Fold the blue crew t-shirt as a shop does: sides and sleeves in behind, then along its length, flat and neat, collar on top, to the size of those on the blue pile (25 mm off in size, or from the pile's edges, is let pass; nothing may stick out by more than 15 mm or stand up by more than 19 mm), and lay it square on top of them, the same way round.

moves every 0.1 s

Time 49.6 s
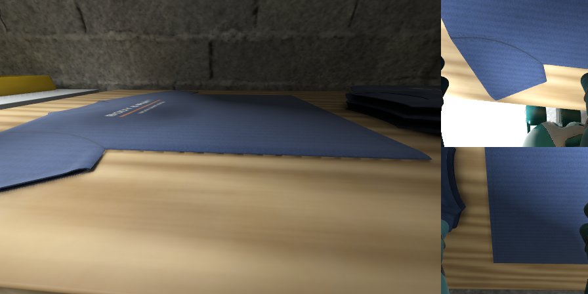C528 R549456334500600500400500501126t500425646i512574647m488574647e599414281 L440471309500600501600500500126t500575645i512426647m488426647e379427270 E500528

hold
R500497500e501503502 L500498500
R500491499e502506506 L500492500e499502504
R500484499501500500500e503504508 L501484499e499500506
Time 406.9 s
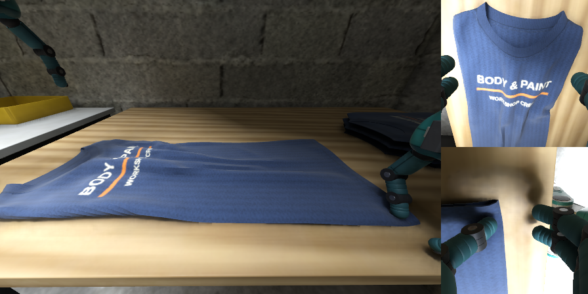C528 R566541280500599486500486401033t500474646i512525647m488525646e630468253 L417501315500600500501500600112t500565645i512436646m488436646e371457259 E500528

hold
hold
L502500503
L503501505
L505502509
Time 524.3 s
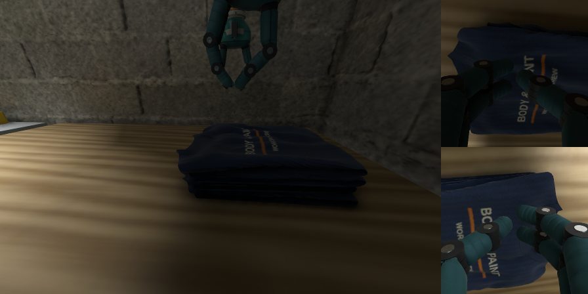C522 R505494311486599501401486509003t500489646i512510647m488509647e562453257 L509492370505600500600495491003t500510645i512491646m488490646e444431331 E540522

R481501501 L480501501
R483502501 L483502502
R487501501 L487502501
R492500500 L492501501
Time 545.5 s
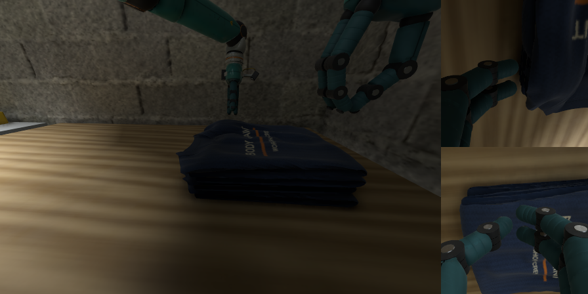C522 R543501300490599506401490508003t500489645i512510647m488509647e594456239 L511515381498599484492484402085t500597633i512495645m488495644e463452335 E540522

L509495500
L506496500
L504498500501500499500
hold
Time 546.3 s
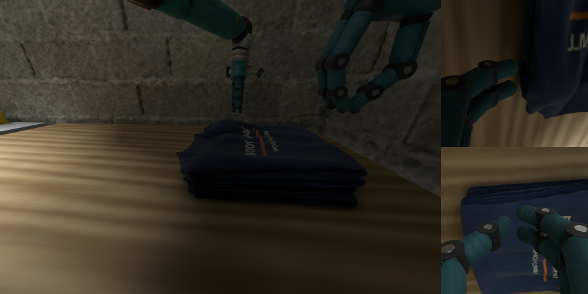C522 R543501300490599506401490508003t500489645i512510647m488509647e594456239 L514513381499599486492486401085t500597633i512495645m488495644e465451335 E540522

L502504499
L506507497
L508510496499500500500
L509512496
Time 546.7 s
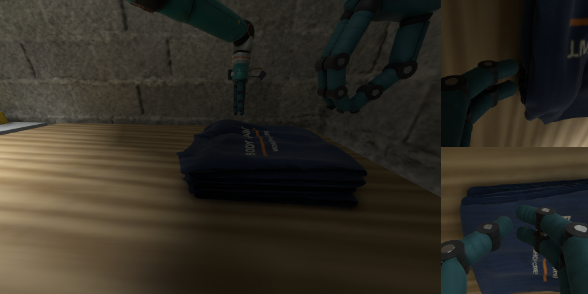C522 R543501300490599506401490508003t500489645i512510647m488509647e594456239 L517516380499599485492485401085t500597633i512495645m488495644e467453335 E540522

L508514496499500500500
L507514497499500500500
L505514498498500500500
L504514498497500500500
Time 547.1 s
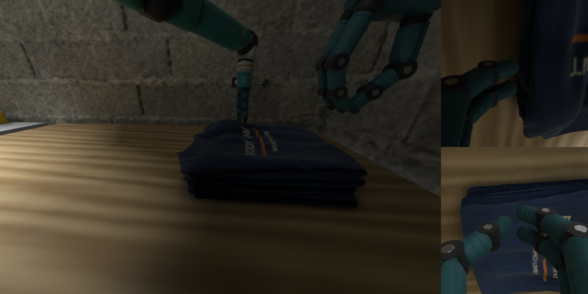C522 R543501300490599506401490508003t500489645i512510647m488509647e594456239 L520522379499599483492483402085t500597633i512495645m488495644e471457334 E540522

L503514498497500500500
L502512499497500500500
L501510499497500501500
L500509499
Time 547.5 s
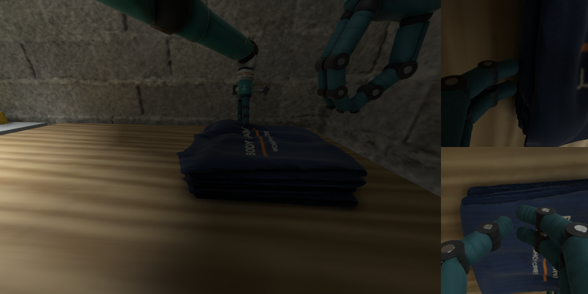C522 R543501300490599506401490508003t500489645i512510647m488509647e594456239 L520528378498598478492478403085t500597633i512495645m488495644e476462333 E540522

L501507498498500500500
L500505497
L500503496498500500500
L499501496
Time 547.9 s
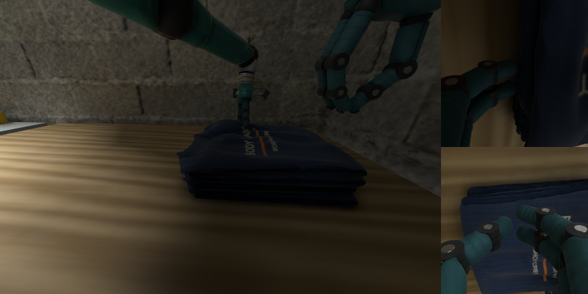C522 R543501300490599506401490508003t500489645i512510647m488509647e594456239 L520530377498597476492476403085t500597633i512495645m488495644e477464332 E540522

L500501495498500500500
L499499495
L500496494
L499494494
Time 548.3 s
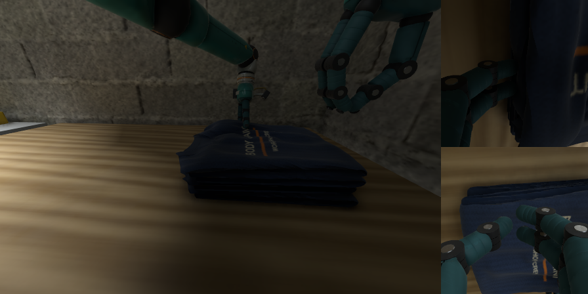C522 R543501300490599506401490508003t500489645i512510647m488509647e594456239 L520529375498597474492474404085t500597633i512495645m488495644e474463333 E540522

L499495494
L499497494
L500498493
L500498493
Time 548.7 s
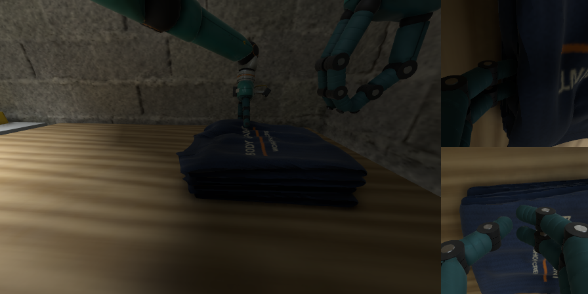C522 R543501300490599506401490508003t500489645i512510647m488509647e594456239 L520528372498597474492474404085t500597633i512495645m488495644e469460335 E540522

L500498492e494492501
L499498493
L499499495
hold
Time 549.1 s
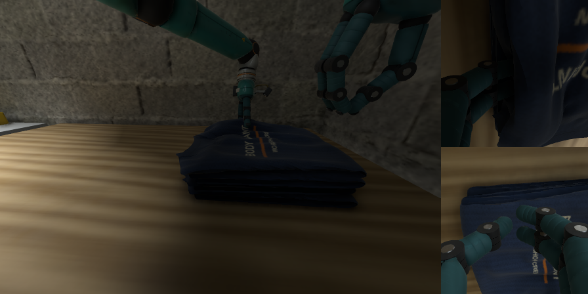C522 R543501300490599506401490508003t500489645i512510647m488509647e594457239 L520527369498597474492474404085t500597633i512495645m488495644e467458335 E540522

R500500501 L500499501
L501496502
L501494502
L500494504
